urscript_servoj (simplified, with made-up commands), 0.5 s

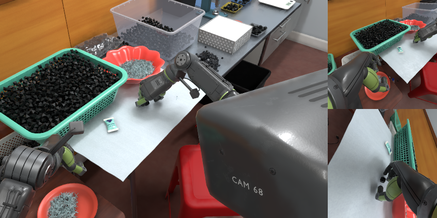R joints 45 46 -16 50 80 -73 -99, 591 -479 11, 39 -17 -90, 37 93 -1, 23, tips 17 20 107, 16 73 108, 6 44 74, -10 40 66, -22 39 59. L joints 65 16 -63 95 52 -66 61, 511 -96 128, -15 -46 -87, -95 30 1, 23, tips 16 -20 106, 16 -73 107, 6 -43 75, -10 -40 66, -21 -39 59. Torso joints 288. Camera 82 163 725, 42 -61 -67, -80 -59 4
right: servoj([0.7900, 0.7972, -0.2760, 0.8777, 1.3926, -1.2699, -1.7314])
right: rq_move(193)
right: set_thumb([0.017, 0.020, 0.107])
right: set_index([0.016, 0.073, 0.108])
right: set_middle([0.006, 0.044, 0.074])
right: set_ring([-0.010, 0.040, 0.066])
right: set_little([-0.022, 0.039, 0.059])
left: servoj([1.1281, 0.2860, -1.0973, 1.6535, 0.9139, -1.1539, 1.0692])
left: rq_move(194)
left: set_thumb([0.016, -0.020, 0.106])
left: set_index([0.016, -0.073, 0.107])
left: set_middle([0.006, -0.043, 0.075])
left: set_ring([-0.010, -0.040, 0.066])
left: set_little([-0.021, -0.039, 0.059])
set_torso([0.288])

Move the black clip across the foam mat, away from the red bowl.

right: servoj([0.8218, 0.7692, -0.2889, 0.8202, 1.3788, -1.2585, -1.7592])
right: set_ring([-0.010, 0.040, 0.067])
left: rq_move(193)
